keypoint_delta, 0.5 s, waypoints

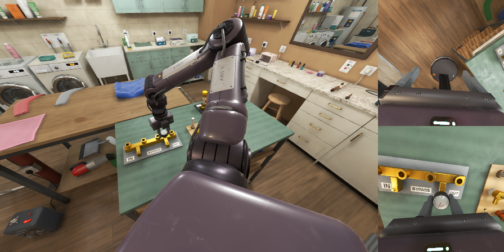R -134 506 467, 0 100 0, 83 0 56, 39. L -425 281 -40, 0 100 0, 34 0 94, 110. Base. Head -70 44. Camera 614, 0 69 72, 100 0 0

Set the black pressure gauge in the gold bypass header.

R400505447537500516460500484 L500500500500500500500500500 B500500500
